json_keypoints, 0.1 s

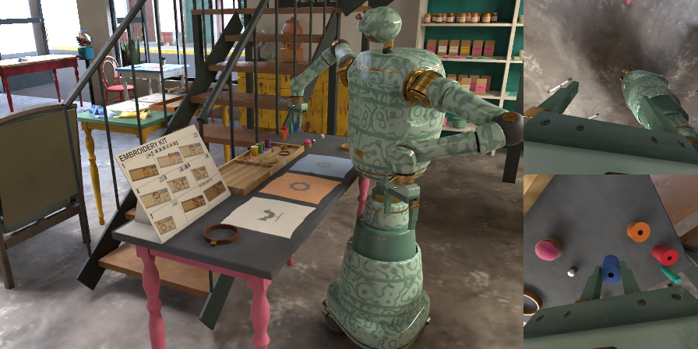R 89 -688 924, 0 -1 -100, 28 -96 1, 31. L 259 402 891, 0 0 -100, 0 -100 0, 110. Base. Camera 1123 1454 1520, -34 -88 -35, -93 37 -2
{"right": {"points": [89.6, -686.9, 1044.2, 82.1, -663.3, 924.1, 96.4, -712.1, 924.4]}, "left": {"points": [258.7, 401.5, 1010.8, 258.6, 336.5, 890.7, 258.6, 466.5, 890.8]}, "base": [0.0, 0.0, 0.000]}

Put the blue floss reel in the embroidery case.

{"right": {"points": [109.7, -676.3, 1074.9, 101.8, -654.3, 954.8, 116.9, -699.9, 955.0]}, "left": {"points": [258.7, 401.6, 1010.8, 258.7, 336.6, 890.8, 258.7, 466.6, 890.8]}}
